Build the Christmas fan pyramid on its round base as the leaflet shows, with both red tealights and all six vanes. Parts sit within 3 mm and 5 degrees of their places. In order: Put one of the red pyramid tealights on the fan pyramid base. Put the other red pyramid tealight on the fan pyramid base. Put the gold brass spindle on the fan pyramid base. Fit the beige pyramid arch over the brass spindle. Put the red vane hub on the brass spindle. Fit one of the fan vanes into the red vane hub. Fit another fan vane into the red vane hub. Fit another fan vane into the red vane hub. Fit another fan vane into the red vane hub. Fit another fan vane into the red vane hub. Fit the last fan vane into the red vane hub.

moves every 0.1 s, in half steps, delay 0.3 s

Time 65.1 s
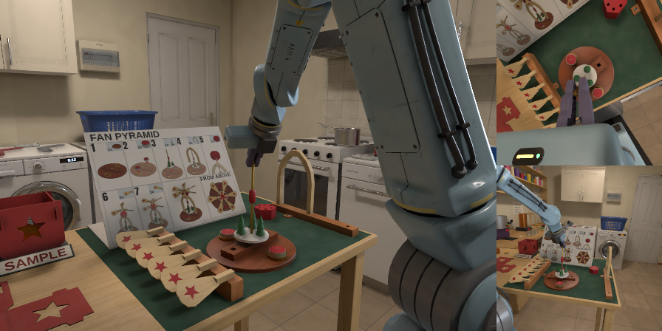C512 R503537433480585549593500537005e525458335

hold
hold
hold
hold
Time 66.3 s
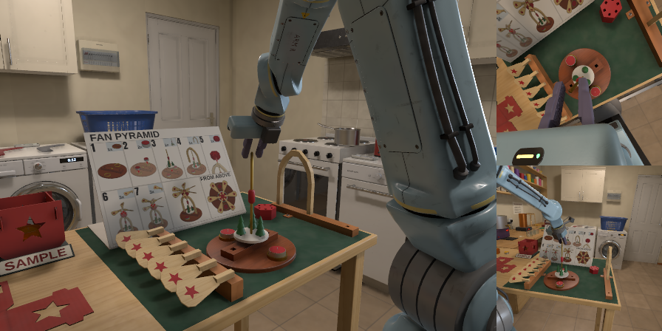C512 R505531434480585549593500537022e527457333

R531496561500492500500e479510555
R534498566498490500500e471516562
R537500569498490498500e464524568
R537500571500490500514e463528572
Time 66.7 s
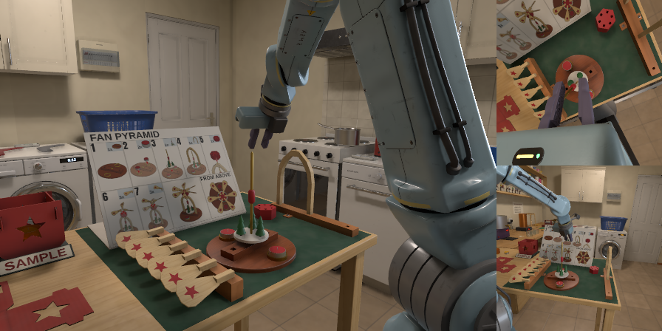C512 R509527442479585548591500542022e528457341

R540502577500488500500e463536584
R545502589500486498500e461548602
R548506595498486498500e467560614
R551506600498484500500e488564622
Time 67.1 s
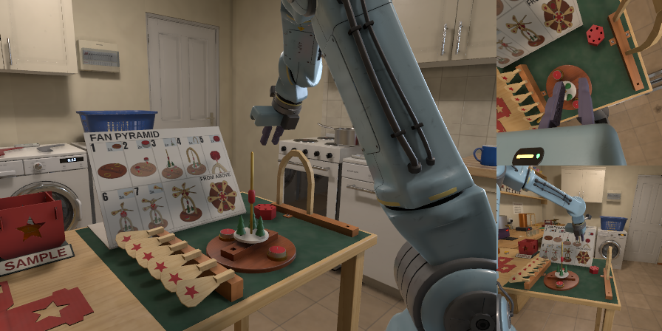C512 R517527457475586545588500548023e520462355

R553510600500484500500e519554618
R554512598500484500500e541548610
R549514589500486500500
R537518569500490500500
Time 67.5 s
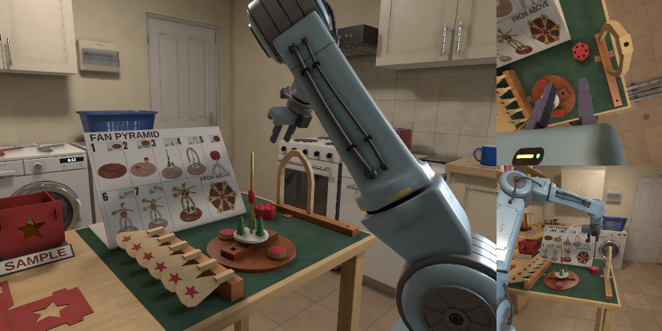C512 R527528477472587541582500557036e514474379

R522518541502494500500
R509510518
hold
hold
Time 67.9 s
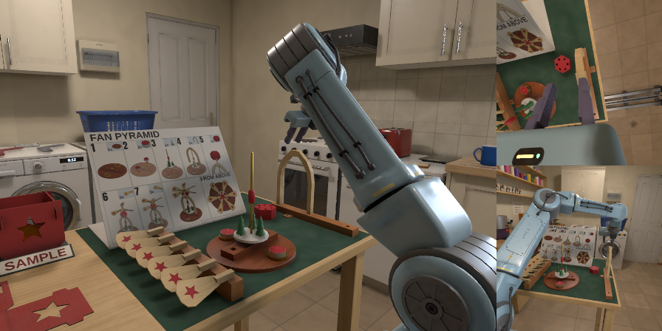C512 R538531496467587537576501565036e524484400

hold
hold
R502512500
R502524498500498500500
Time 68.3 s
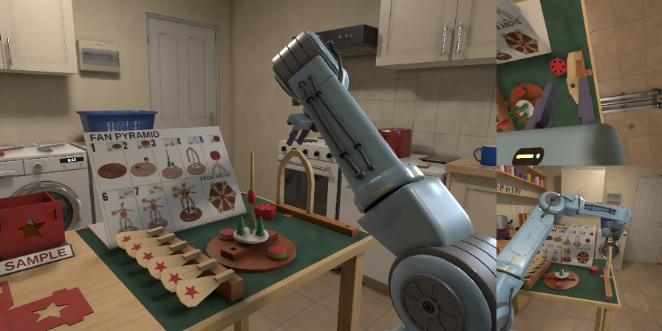C512 R539533498467587538575500566036e525485403

R498530498
R497530495
R495530495
R497524495
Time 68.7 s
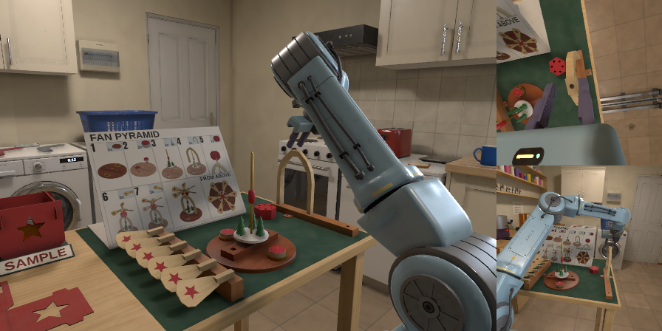C512 R539535498467587537575500566036e525486403

R498512498
hold
hold
R500500500500500500474
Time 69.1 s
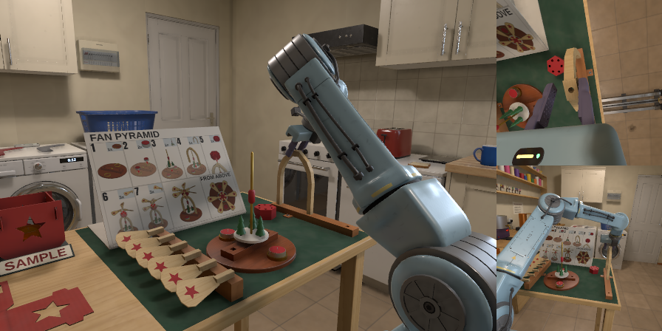C512 R538541497466587537574500567036e523487403

hold
hold
hold
hold
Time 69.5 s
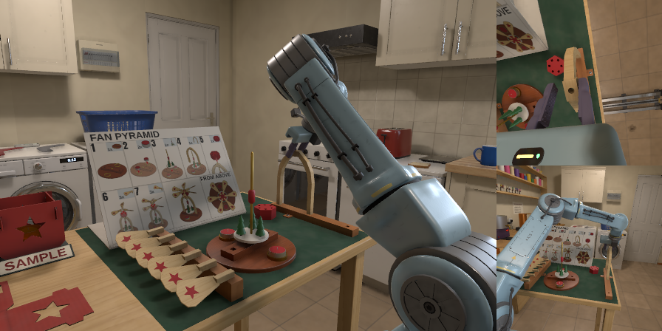C512 R538542497466587537574500567025e523487403

hold
hold
hold
R500492500
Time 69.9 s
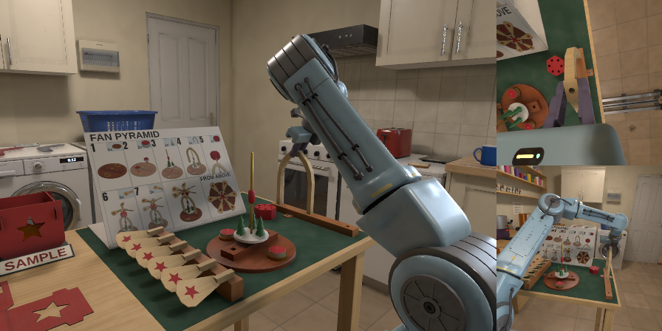C512 R538542497466587537574500567017e523487403

R500484500
R500478500
R500478498500498498500
R493476495501490494500
R485474485505478487500
R465470469509460477500
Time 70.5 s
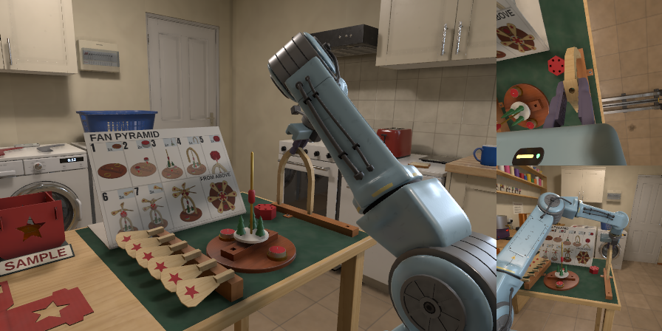C512 R538539497467587537574500567017e524486402

R447466449512444470500
R426468430511430465500
R413472415507420465500e478460426
R407476404500414469500
